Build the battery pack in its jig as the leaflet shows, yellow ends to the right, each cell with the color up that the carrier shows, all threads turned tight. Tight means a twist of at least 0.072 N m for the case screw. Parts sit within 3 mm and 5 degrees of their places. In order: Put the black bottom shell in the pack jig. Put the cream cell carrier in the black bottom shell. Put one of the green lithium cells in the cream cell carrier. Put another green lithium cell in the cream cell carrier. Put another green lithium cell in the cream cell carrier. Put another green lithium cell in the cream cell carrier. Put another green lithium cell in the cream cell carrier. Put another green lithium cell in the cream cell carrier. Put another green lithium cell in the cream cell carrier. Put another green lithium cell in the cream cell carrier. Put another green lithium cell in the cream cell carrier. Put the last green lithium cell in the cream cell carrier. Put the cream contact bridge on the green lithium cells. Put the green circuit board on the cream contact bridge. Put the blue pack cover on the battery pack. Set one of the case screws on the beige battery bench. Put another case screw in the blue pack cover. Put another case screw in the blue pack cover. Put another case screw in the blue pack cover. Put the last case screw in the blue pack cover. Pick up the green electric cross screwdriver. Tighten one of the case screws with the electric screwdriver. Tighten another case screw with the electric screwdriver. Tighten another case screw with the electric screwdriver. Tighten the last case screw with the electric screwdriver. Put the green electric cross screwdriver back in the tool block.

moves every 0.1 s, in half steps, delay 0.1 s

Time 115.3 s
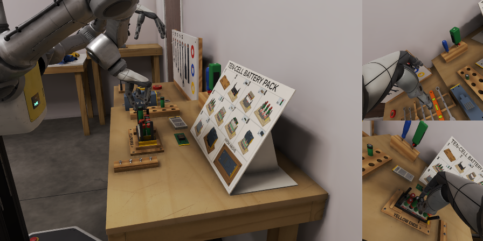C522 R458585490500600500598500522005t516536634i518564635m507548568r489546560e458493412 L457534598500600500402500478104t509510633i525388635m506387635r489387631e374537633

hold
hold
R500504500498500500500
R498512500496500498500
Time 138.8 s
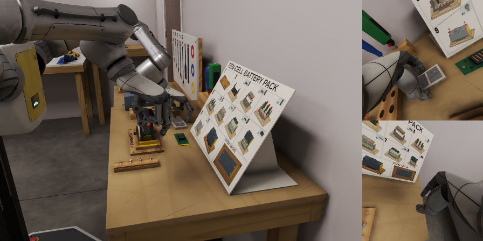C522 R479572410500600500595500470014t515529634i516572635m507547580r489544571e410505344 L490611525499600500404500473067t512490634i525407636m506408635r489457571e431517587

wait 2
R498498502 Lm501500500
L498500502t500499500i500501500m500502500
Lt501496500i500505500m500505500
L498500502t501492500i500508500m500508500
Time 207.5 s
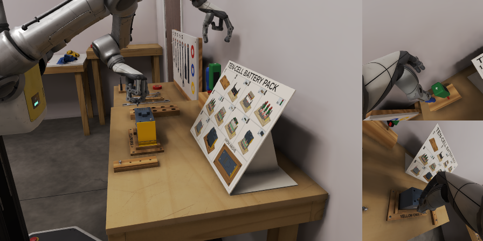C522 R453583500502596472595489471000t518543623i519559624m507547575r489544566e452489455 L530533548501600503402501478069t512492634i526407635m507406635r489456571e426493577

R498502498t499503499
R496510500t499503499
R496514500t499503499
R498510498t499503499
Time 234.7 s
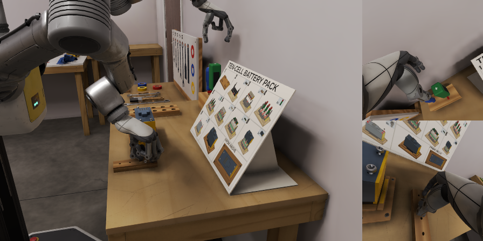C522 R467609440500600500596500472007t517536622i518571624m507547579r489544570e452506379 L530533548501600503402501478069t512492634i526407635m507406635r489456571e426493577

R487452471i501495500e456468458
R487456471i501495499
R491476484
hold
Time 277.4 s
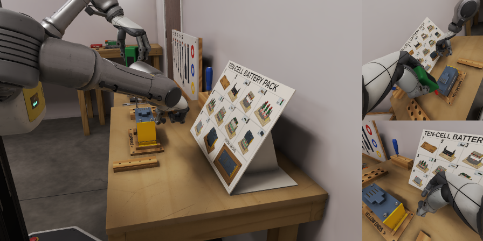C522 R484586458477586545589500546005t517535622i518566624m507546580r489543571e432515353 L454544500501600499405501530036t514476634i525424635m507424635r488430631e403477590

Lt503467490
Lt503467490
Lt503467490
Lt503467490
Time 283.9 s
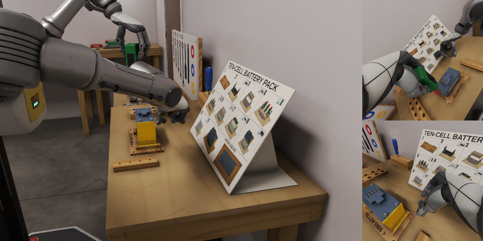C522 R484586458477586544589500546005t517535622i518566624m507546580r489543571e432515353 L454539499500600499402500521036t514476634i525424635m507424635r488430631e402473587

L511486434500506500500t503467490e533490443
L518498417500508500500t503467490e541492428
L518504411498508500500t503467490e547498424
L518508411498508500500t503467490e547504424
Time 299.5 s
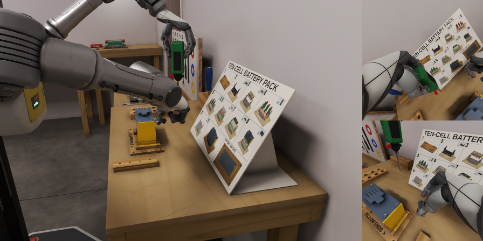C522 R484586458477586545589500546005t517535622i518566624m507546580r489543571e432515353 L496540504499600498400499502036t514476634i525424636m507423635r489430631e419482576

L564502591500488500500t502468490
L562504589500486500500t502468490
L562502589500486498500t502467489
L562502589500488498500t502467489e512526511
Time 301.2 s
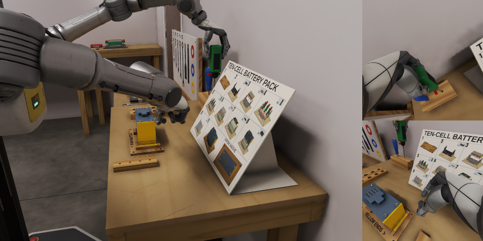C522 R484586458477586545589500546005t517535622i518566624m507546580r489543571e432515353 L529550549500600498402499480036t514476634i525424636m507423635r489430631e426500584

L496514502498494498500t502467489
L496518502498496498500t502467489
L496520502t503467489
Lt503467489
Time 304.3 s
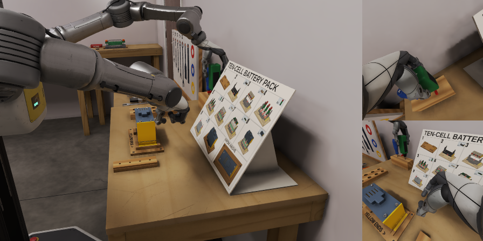C522 R484586458477586545589500546005t517535622i518566624m507546580r489543571e432515353 L529569549501600497403500477059t513487634i525412636m506411635r489412631e427507586

R513478483 L498468502
R525460467 L498444500
R536446454 L496430500e497474486
R540440450 L496432500
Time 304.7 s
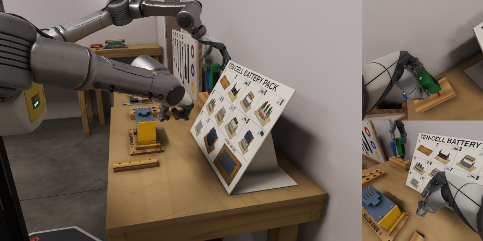C522 R489579452477587544589500546005t517535622i518566624m507546580r489543571e428516350 L529560549501600497403500477058t513486634i525412636m506412635r488412631e426503585

R534448457 L496438500
R525462469e496512494 L498442502
R513480487 L498430504
L498422502
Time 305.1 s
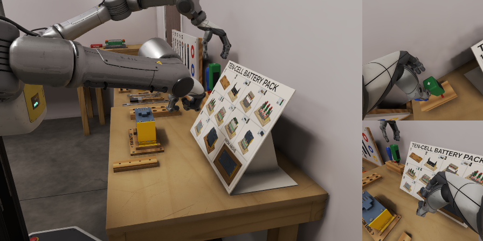C522 R495571445477586545589500546005t517535622i518566624m507546580r489543571e426517348 L529548549501600497403500477058t513486634i525412636m506412635r488412631e425499584

L496424500
L496442502
L496468502
R498498502
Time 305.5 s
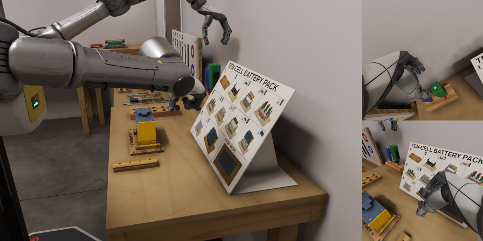C522 R495571445477586545589500546005t517535622i518566624m507546580r489543571e426517348 L529535548501600497403500477058t513486634i525412636m506412635r488412631e424495581

hold
hold
L496498502
hold
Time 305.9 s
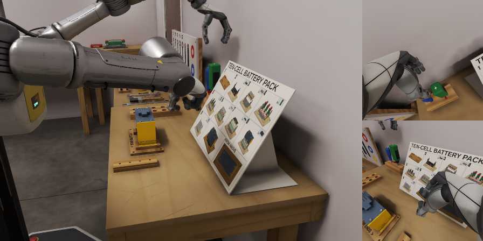C522 R495571445477586545589500546005t517535622i518566624m507546580r489543571e426517348 L529535549501600497403500477058t513486634i525412636m506412635r488412631e424494580

hold
hold
hold
hold
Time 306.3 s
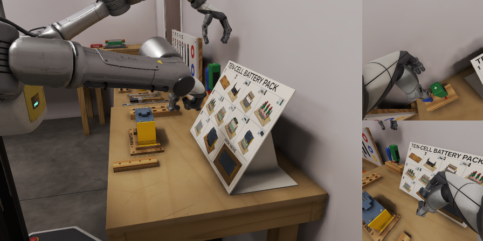C522 R495571445477586545589500546005t517535622i518566624m507546580r489543571e426517348 L529534548501600497403500477058t513486634i525412636m506412635r488412631e424494580

hold
hold
hold
hold
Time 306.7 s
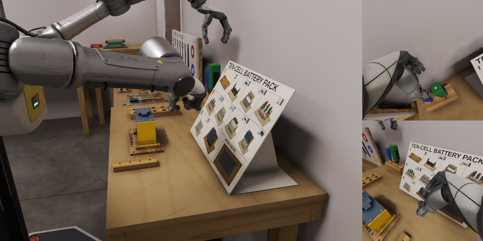C522 R495571445477586545589500546005t517535622i518566624m507546580r489543571e426517348 L529534549501600497403500477058t513486634i525412636m506412635r488412631e424494580

done
